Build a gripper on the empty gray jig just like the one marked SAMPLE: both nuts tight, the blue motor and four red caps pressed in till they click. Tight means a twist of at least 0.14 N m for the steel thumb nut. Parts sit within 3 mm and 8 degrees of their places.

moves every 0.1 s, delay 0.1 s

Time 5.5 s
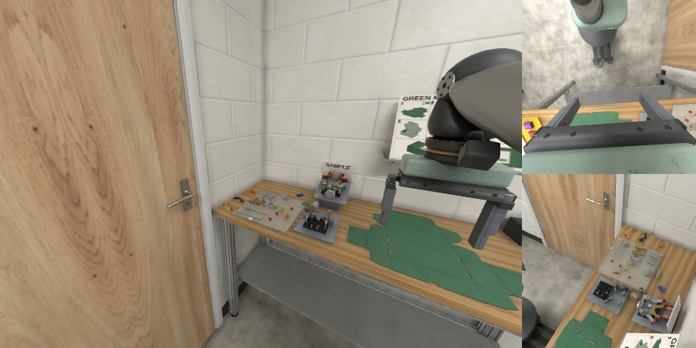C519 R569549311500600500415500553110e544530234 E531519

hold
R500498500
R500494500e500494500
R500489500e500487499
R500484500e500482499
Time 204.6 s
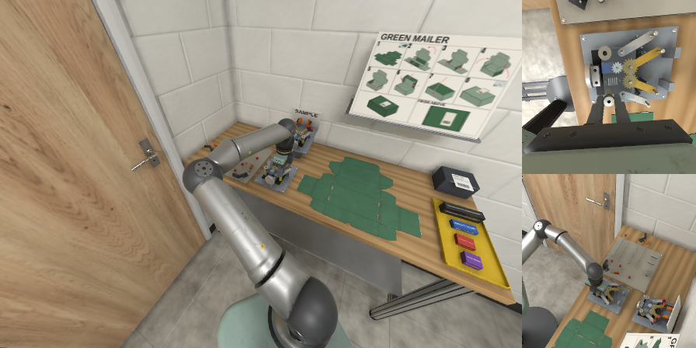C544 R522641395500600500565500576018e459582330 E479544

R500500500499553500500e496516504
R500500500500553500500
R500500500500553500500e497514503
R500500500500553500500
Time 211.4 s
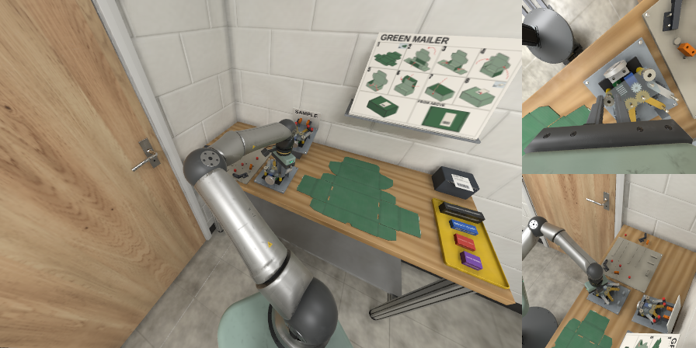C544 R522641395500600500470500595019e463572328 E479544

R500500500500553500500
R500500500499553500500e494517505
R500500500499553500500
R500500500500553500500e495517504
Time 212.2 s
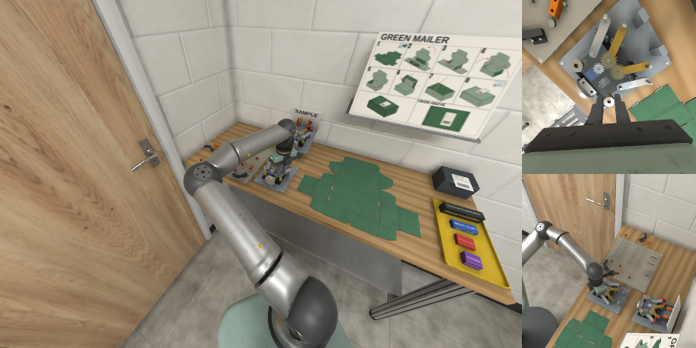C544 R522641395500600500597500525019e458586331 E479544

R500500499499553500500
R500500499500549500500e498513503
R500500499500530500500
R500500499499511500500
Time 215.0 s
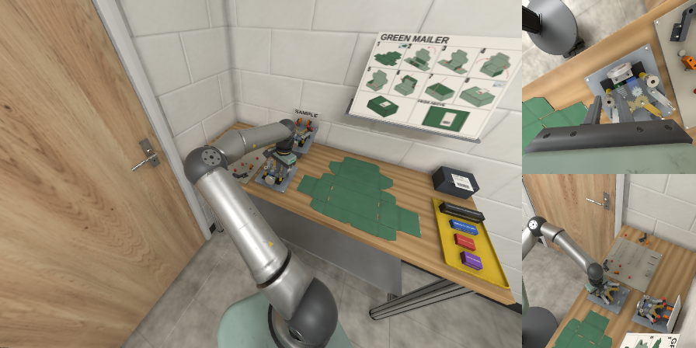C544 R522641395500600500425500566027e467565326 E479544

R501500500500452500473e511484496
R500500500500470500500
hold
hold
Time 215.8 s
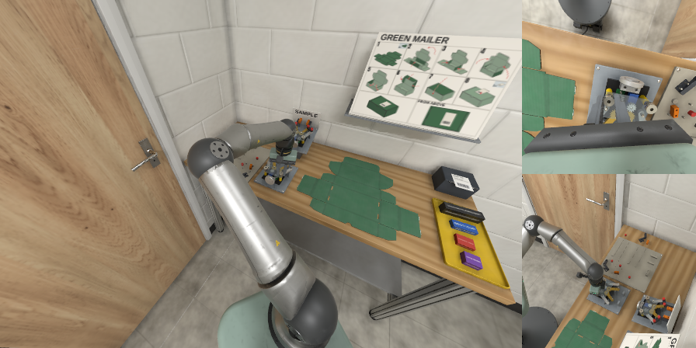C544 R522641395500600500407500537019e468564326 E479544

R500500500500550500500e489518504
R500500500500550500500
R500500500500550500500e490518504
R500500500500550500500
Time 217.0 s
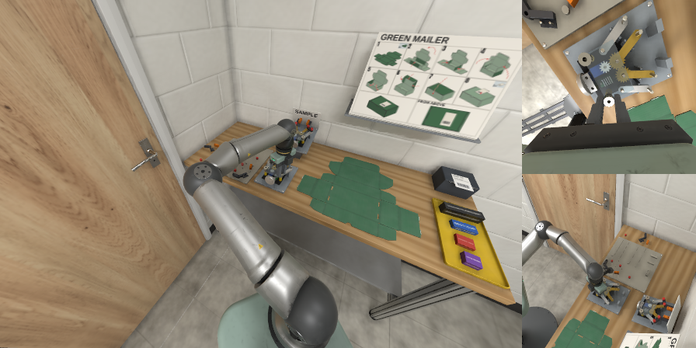C544 R522641395500600500588500547019e459585331 E479544

hold
R500501500
hold
R500501500500500500510
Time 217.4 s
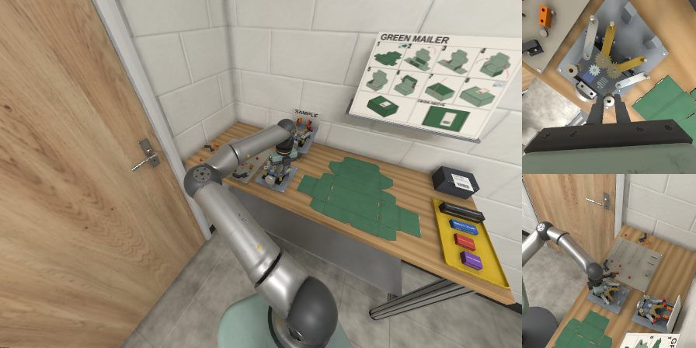C544 R522641395500600500595500531019e458586331 E479544

R500501500500500500508
hold
hold
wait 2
R500492500
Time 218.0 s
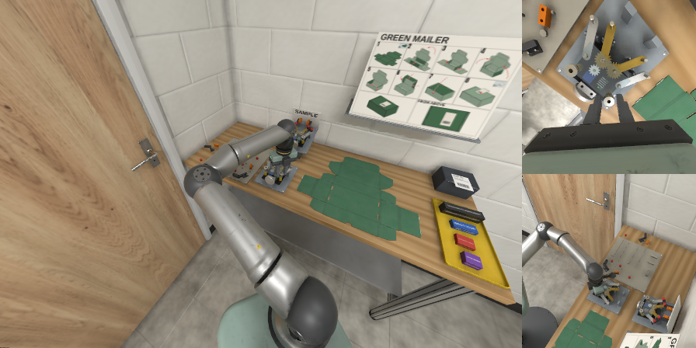C544 R522641395500600500595500531027e458586331 E479544

R496485501500499500500
R481484504500493500500
R464488507500487500500e490496487
R453495509500483500500e486501485
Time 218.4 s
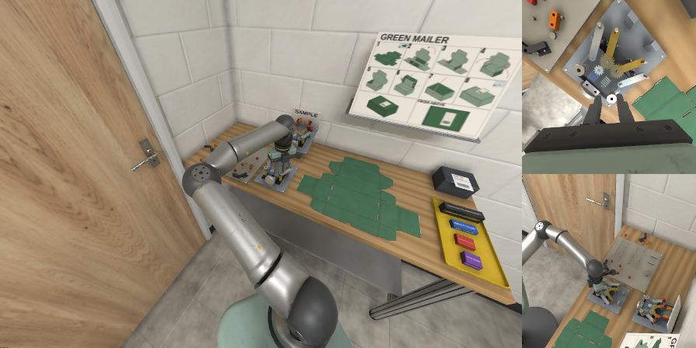C544 R516636397500600500593500538027e456583328 E479544

R448502511500481500500e486502485
R446506512500480500500e487503486
R447506511500480500500e489505489
R447506511500480500500e491505491
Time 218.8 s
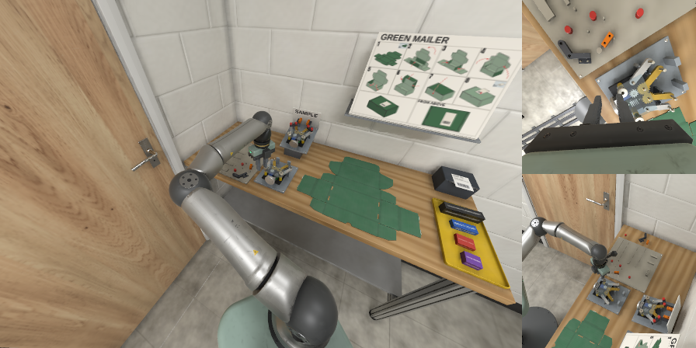C544 R494636402500600500578500563027e450585322 E479544

R448508511500481500500e492506492
R452513510500483501500e494508496
R458518508500485501500e494511497
R474519505500490501500
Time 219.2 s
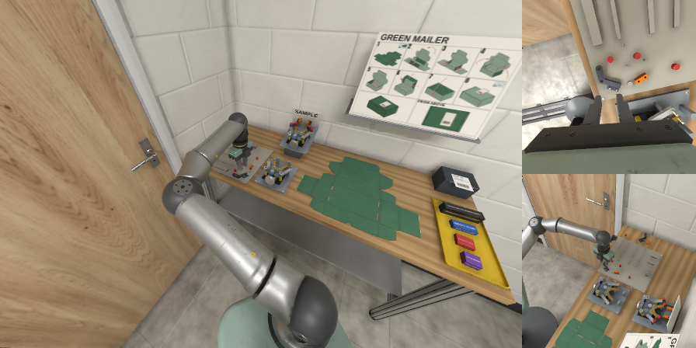C544 R472641407500600500558500582027e447588320 E479544

R490516502
R498509501
R500504500501500500500
R500501500
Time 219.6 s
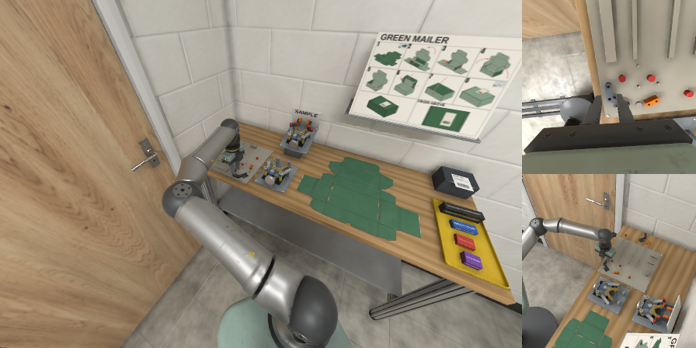C544 R467647408500600500553500585027e447590319 E479544

hold
hold
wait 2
R500508500
R500516500
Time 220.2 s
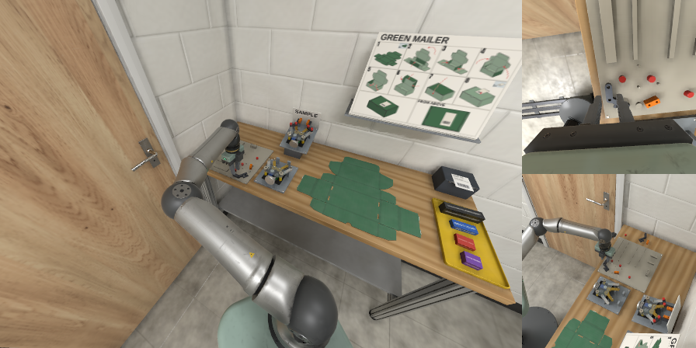C544 R467647408500600501553500585027e446591319 E479544

R500519500
R500516500
R500510500
Re499505501
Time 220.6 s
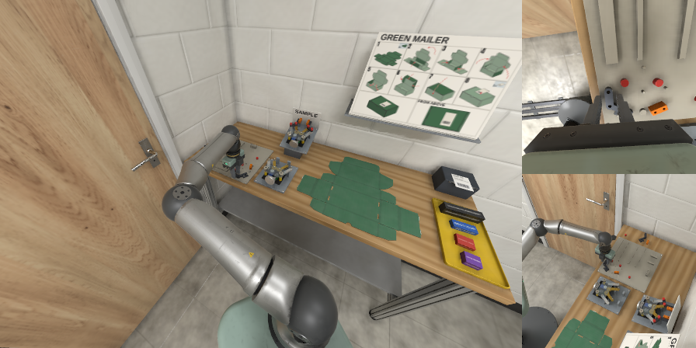C544 R467655408500600500552500585027e446593320 E479544

hold
hold
hold
R500500500500500500473
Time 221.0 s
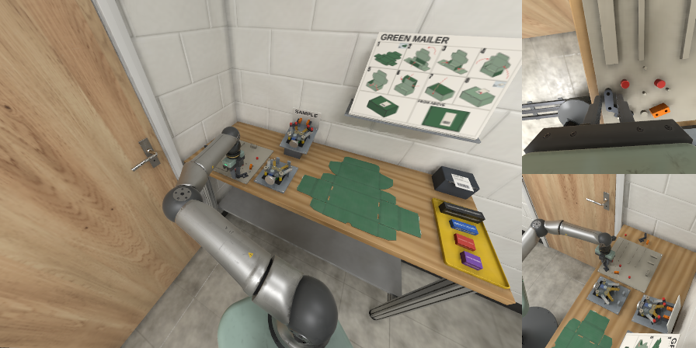C544 R467655408500600500553500585027e446594320 E479544

hold
hold
hold
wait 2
R500493500
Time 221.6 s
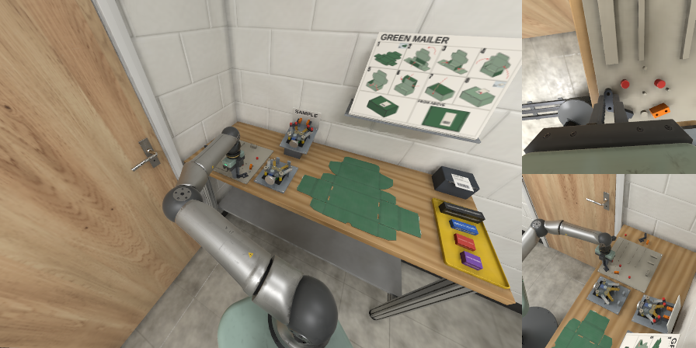C544 R467655408500600500553500585014e446594320 E479544

R501485501
R508474503500497500500
R516467506499494500500e512483509
R529469511499491500500e517485515
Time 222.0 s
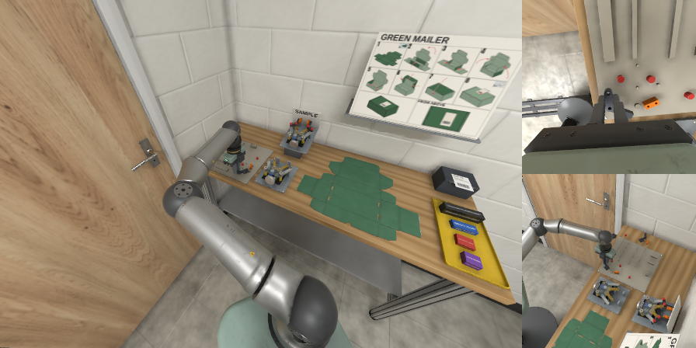C544 R471645409500600500549500587014e449589321 E479544

R539476515500487500500e521488521
R545485517500485500500e523492523
R546491518500485500500e526493525
R547496518500484500500e528494526
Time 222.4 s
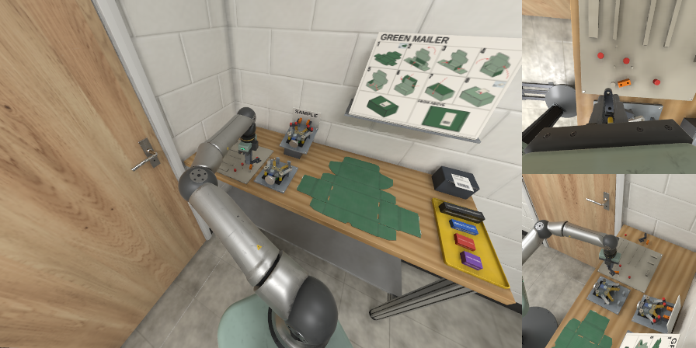C544 R489637416500600500529500596014e459584331 E479544

R547497518500484500500e529497525
R545498517501485500500e528499523
R540499516501487500500e527500521
R528502511500491500500
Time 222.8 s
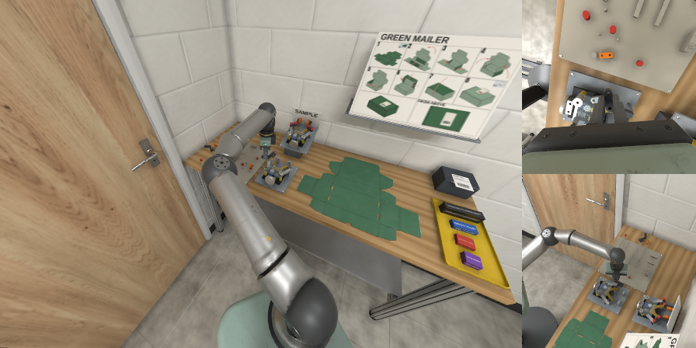C544 R509636423500600500507500600014e472584341 E479544

R515505505500495500500
R505505502
R501503500
R500502500
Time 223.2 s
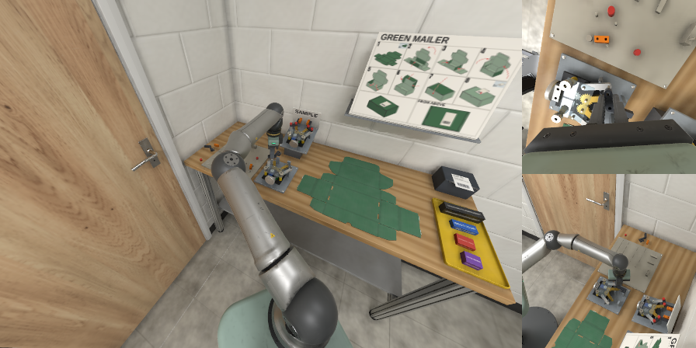C544 R513638424500600500502500600014e474584343 E479544

hold
hold
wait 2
R500502500
R500504500
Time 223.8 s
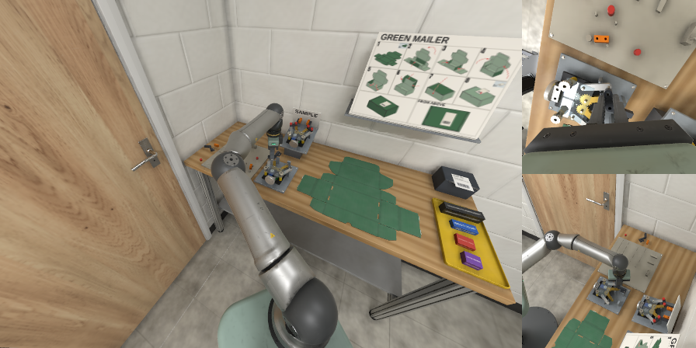C544 R513639424500600500502500600014e474585343 E479544

R500506500
R500507500
R500508500
R500508500
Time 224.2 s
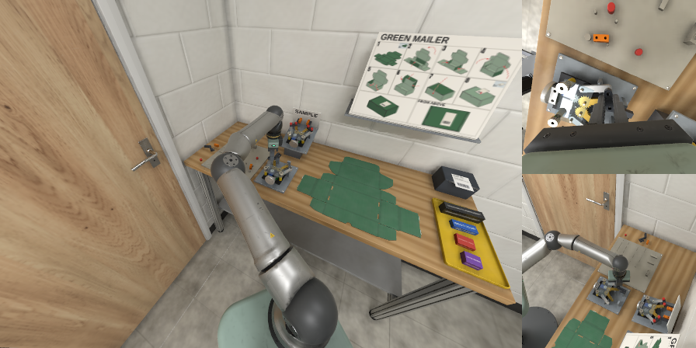C544 R513642424500600500502500600014e474586343 E479544

R500508500
R500508500
R500505500
hold
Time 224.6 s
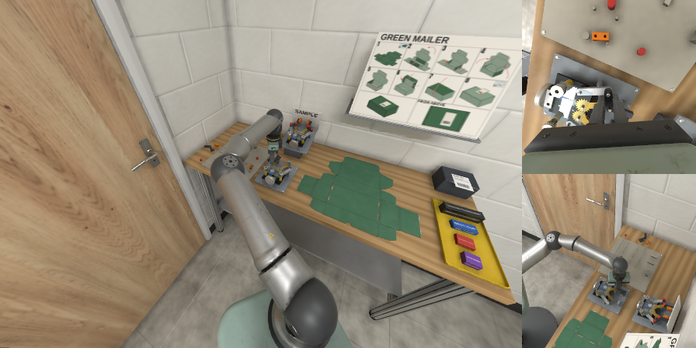C544 R513644424500600500502500600014e473587343 E479544

hold
R500501500500500500510
R500501500500500500507
hold
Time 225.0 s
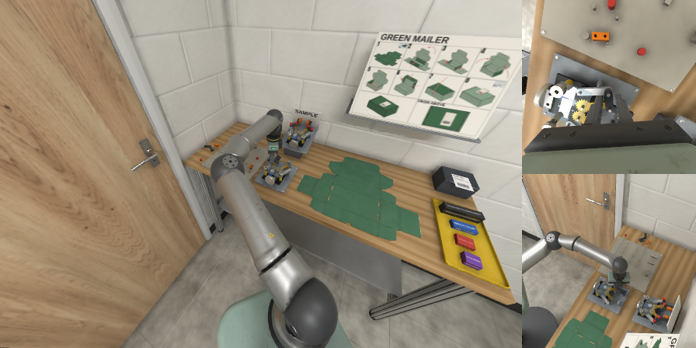C544 R513645424500600500502500600020e473587343 E479544

hold
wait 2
R499492501
R497484502501498500513
R484478507504488501500e497491494
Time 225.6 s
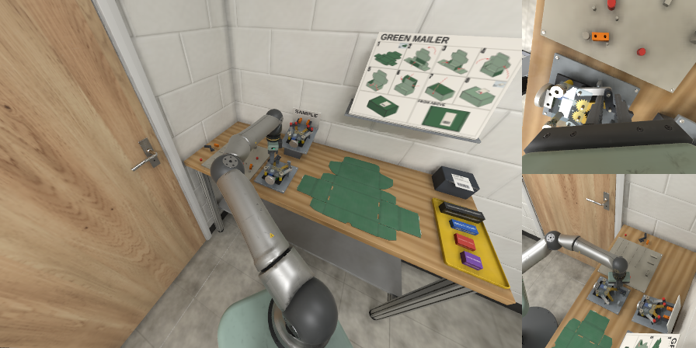C544 R513642425500600500502500600021e474585343 E479544

R467477513508478502500e492490491
R454483518511471502500e488490487
R448492520513466501500e486493487
R446498522514464500500e486497487
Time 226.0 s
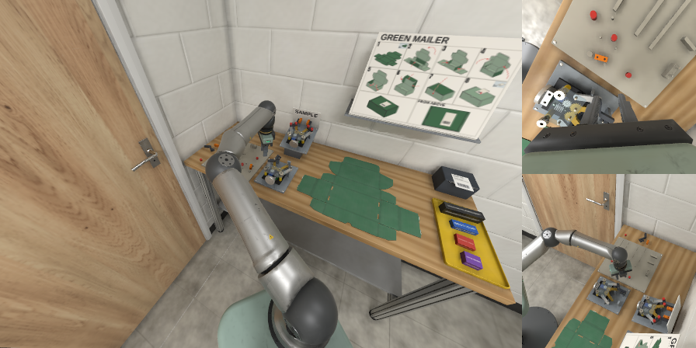C544 R497634431495599512467487593034e469581338 E479544

R446499522516465499500e486500489
R446499522516466497500e487502489
R445499522517466495500e487505491
R446499522518466493500e488506492
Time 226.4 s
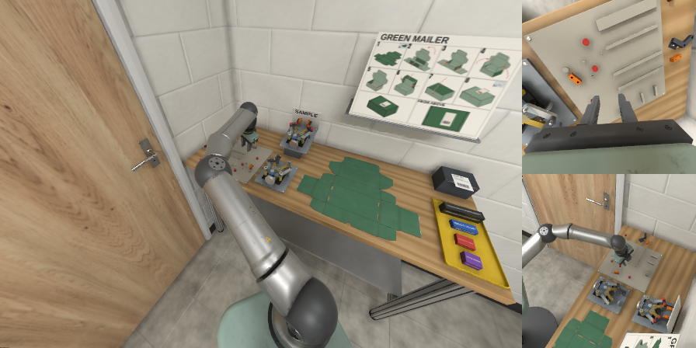C544 R473634441487594530424471558034e463582334 E479544

R446499521519467492500e488509494
R446500522519468491500
R447503523519469489500
R448506523520471488500
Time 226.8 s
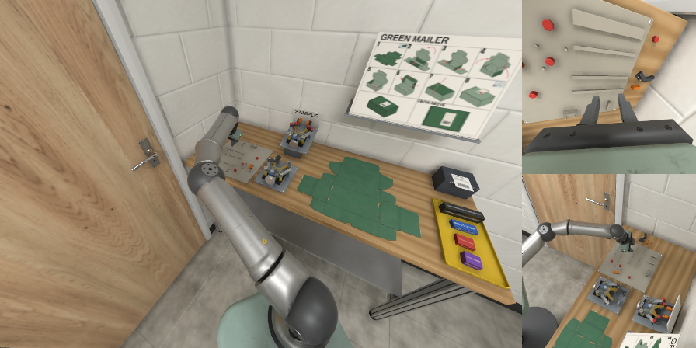C544 R450634451480586547403475506034e460587333 E479544

R449512523519474488500
R456520523516479489500
R466527521513484492500
R481525515508491496500
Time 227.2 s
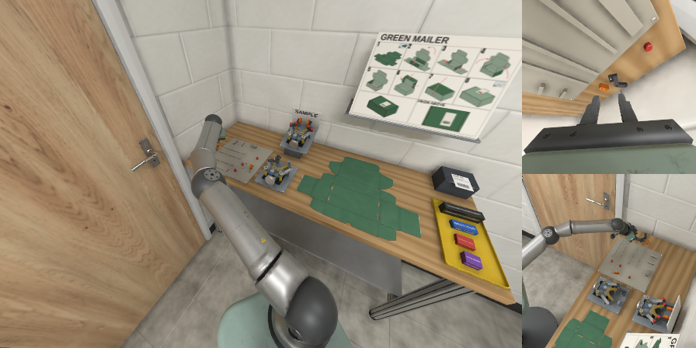C544 R429640461475576560406496466034e461598338 E479544

R492518509503497499500
R499510505
R500506502500500500500
hold
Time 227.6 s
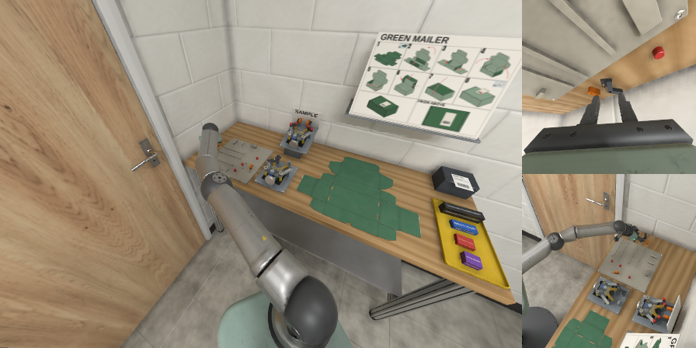C544 R426647465474574562408500461034e463603341 E479544

R501500500
hold
hold
hold
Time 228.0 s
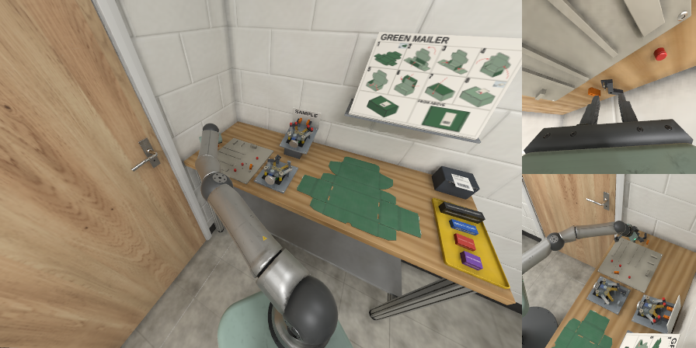C544 R426647465474574562408500461034e463603341 E479544

R500508503
R499516505
R499520506
R498517504
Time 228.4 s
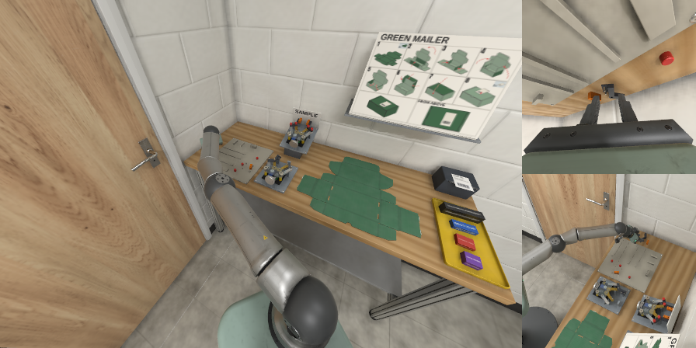C544 R425653466474574562408500461034e466607343 E479544

R499510503
hold
hold
R500499500500500500466
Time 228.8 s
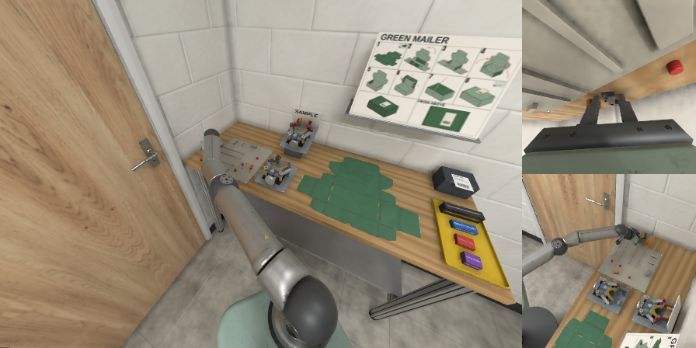C544 R425655467474574562408500461034e467609344 E479544

hold
hold
hold
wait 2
R500493500
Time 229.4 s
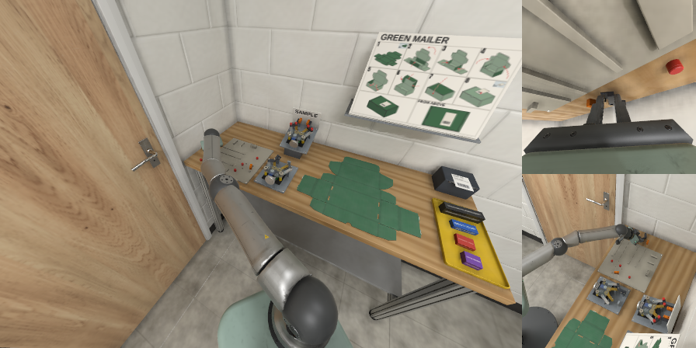C544 R425655467474574562408500461019e467609344 E479544

R502485498e495493496
R510482490500502500500e478484481
R517485481500504500500
R523487474500505500500
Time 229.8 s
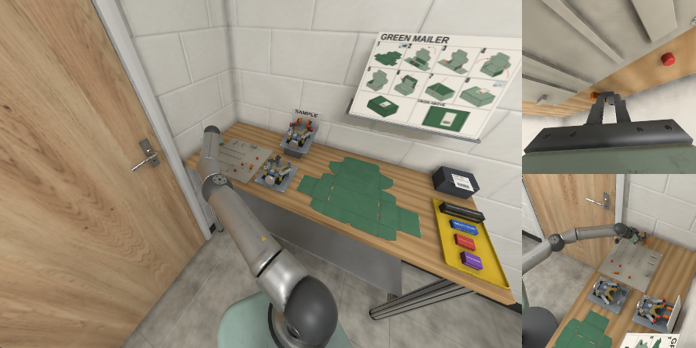C544 R429648463475574563407500463019e459602337 E479544

R531493467499507499500
R536497461498508499500e472475458
R538500458498508499500
R539501459499508499500
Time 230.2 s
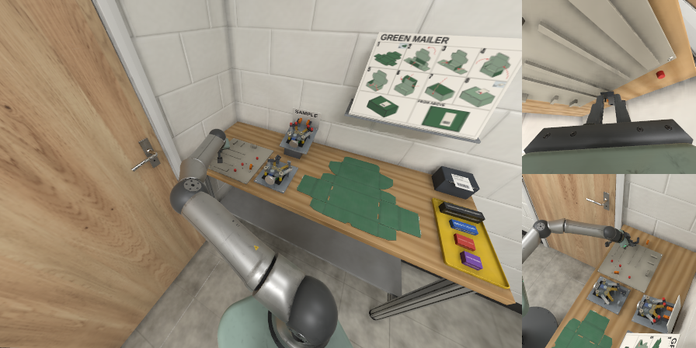C544 R444646447482575564404499473019e447590320 E479544

R539501459500508499500e486479465
R538501459499508499500e489482468
R538500460499508499500e492483470
R538500460500508500500e493484470
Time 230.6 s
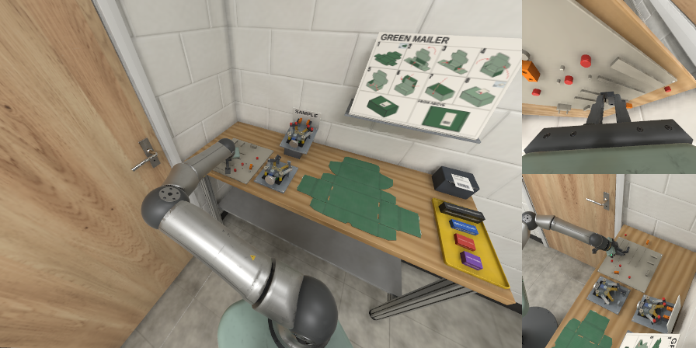C544 R460646429490575565401500485019e442581306 E479544

R538501459500508500500e495485472
R538503460500508500500e496488475
R535509463500507499500e495494479
R528513470500506499500e495501486
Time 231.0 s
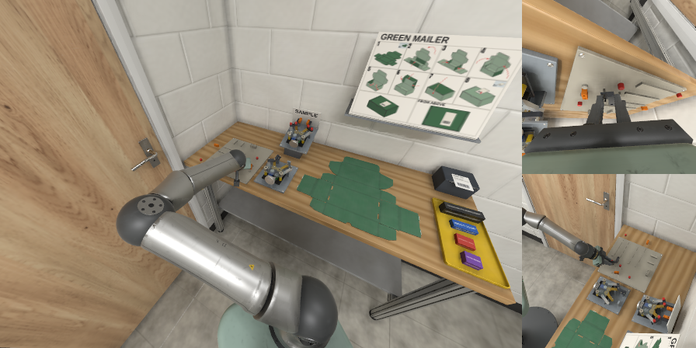C544 R475648411497574567400500496019e440576295 E479544

R517516483500504500500
R507514493
R503508498
hold
